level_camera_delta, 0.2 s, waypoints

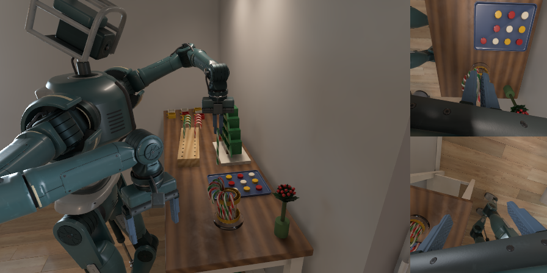R -129 438 483, 0 100 0, -80 0 -60, 96. L 38 371 902, 0 100 1, 100 0 -5, 8. Base. Camera 679, -1 40 92, 100 3 0

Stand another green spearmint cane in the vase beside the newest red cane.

R500500500500500500500 L517507452499480498497 B500500500
